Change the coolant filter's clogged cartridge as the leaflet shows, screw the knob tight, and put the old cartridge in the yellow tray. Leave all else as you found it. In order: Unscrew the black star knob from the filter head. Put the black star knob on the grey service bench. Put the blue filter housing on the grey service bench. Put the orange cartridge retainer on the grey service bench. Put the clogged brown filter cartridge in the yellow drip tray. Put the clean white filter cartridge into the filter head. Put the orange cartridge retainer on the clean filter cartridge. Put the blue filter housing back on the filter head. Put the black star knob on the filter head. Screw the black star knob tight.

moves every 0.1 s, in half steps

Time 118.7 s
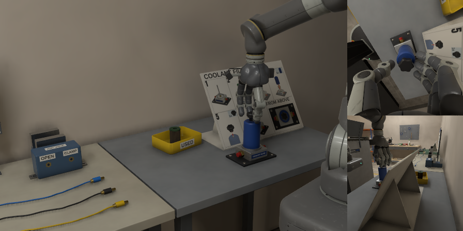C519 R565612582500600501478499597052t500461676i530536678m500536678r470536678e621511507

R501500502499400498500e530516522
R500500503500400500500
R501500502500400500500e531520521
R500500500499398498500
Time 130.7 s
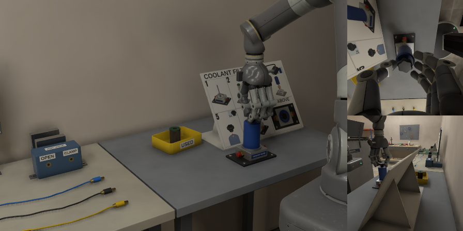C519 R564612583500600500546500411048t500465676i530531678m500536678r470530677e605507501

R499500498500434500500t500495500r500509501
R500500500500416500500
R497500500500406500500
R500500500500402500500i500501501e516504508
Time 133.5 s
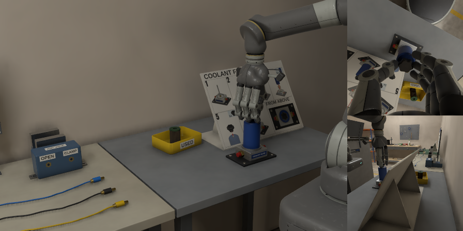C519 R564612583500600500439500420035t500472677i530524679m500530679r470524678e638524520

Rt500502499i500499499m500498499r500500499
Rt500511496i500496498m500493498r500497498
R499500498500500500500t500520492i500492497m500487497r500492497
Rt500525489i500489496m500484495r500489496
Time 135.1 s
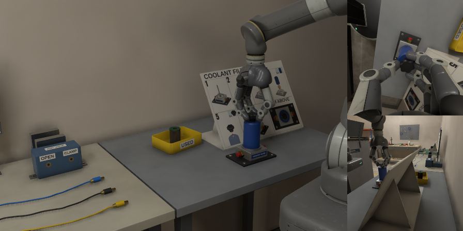C519 R565613582500600500435500576032t500476675i530510674m500532678r470512674e627515511

R497498502500604500500
R498498504500604500500i500501501m500480495e471486485
R498498504502604499500
R501498504502602499500
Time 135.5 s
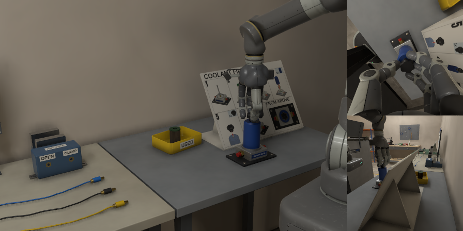C519 R564613582500600500508500600032t500476675i530511674m500532678r470512674e620511507

R501498504500602500500e476490488
R504498505500604500500t500519493r500500501
R504498505501604502500
R505498504501604502500t500518493e481494489
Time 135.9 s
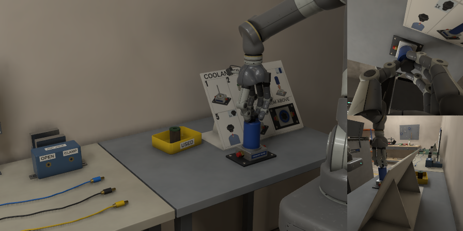C519 R563613582500600501576499565033t500476675i530511675m500532678r470512675e614509504

R507498502500604500500i500501500m500481495r500501500
R507498502500606500500t500516494
R508498501500604500500i500502500m500482495
R507498500500604500500t500516494r500501500e488496494
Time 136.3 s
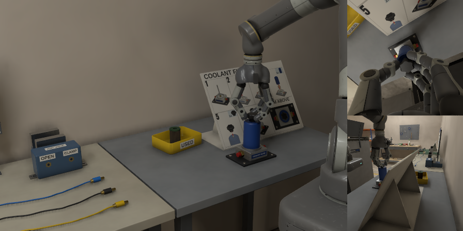C519 R563613583500600500600500491033t500475676i530513675m500531678r470513675e609508503

R507498500500596500500
R508498497501582502500t500518493
R506498495501572502500t500519493i500499500r500499500
R506498495500568500500t500520492m500482495
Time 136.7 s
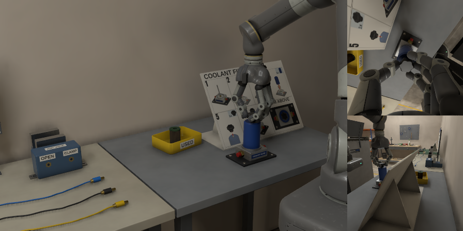C519 R563613583500600501577500436033t500474676i530513675m500531678r470513675e607507502

R506498498500564500500
R508498497500558500500i500499500e499498498
R509498498500550500500
R512498499498540501500
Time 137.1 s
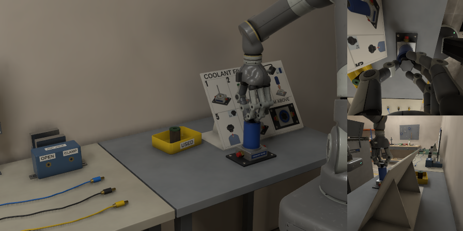C519 R563613584500600500547500412033t500475676i530511674m500531678r470513675e606507502

R510498497500526500500t500519493i500502501r500501500
R506500495500514500500
hold
Rt500518493i500501500m500483495
Rt500517494
hold
Rt500518493
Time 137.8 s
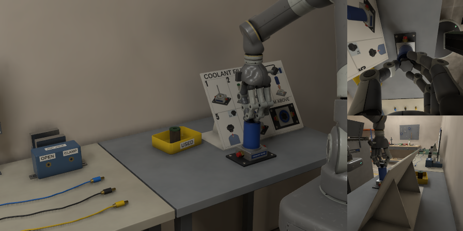C519 R563613584500600500540501408033t500475676i530513675m500531678r470514675e605507501

Rt500509497m500491498
Rt500501500m500499500
Rt500499500i500502500m500502500r500502500
Rt500498500i500503500m500503500r500503500
Rt500498499i500505500m500505500r500505500
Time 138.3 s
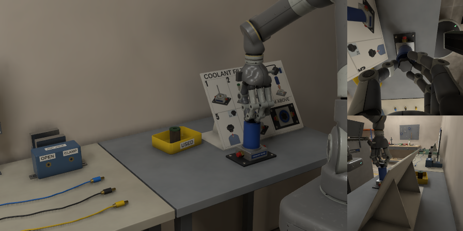C519 R564613583500600500540500408039t500471676i530515675m500533678r470515675e605507501

Rt500494500i500514502m500508500r500513502
Rt500484499i500522503m500515500r500522503
Rt500473499i500529503m500521500r500529503
R500498500500498500500t500480499i500524501m500515499r500524501
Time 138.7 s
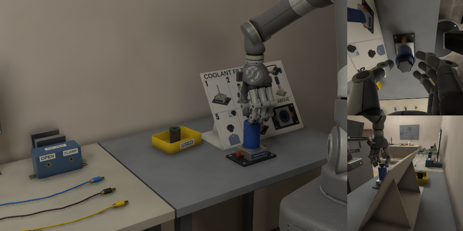C519 R564613583500600500539500408073t500453676i530539678m500550679r470539678e605507501

Rt500489499i500516500m500507499r500515500
R500492500t500497500m500499499r500507500
R500480500m500497500
R500458500
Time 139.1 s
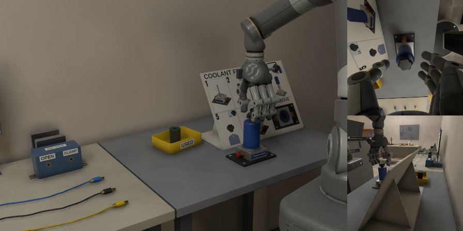C519 R564609583500600500540500408081t500447675i530550678m500551678r470550678e605506500

R500434497503496500500
R504426489508480501500
R508432474520458503500
R510444464527442502500
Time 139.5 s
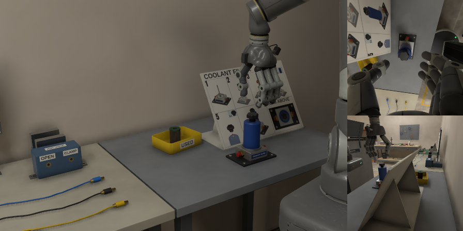C519 R565594580497599511560511421080t500447676i530550678m500550678r470550678e603502486

R511454461530434500500
R510460464530434497500
R512464466531440494500
R510468470527448492500
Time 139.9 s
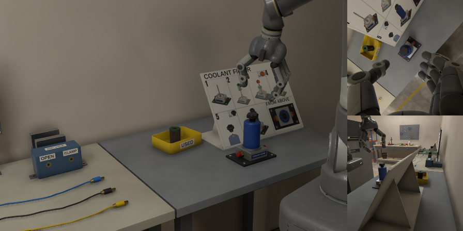C519 R567585572490594532590522462080t500447676i530550678m500550678r470550678e594501458

R507478480520464493500
R505488491511478494500
hold
R502498499500498500500
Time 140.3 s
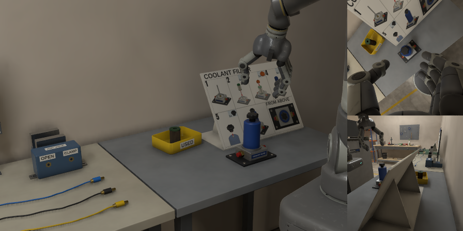C519 R568583570488592537595522477080t500447676i530550678m500550678r470550678e593503448

R500500500
hold
hold
hold
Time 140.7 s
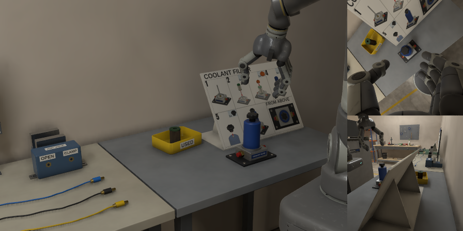C519 R568583570488592537595522477080t500447676i530550678m500550678r470550678e593503448

hold
hold
hold
hold
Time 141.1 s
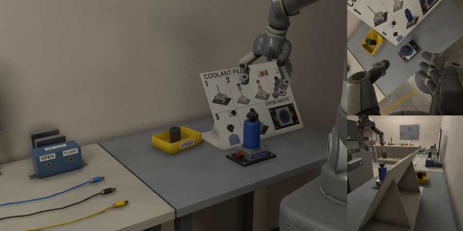C519 R568583570488592537595522477080t500447676i530550678m500550678r470550678e593503448

done
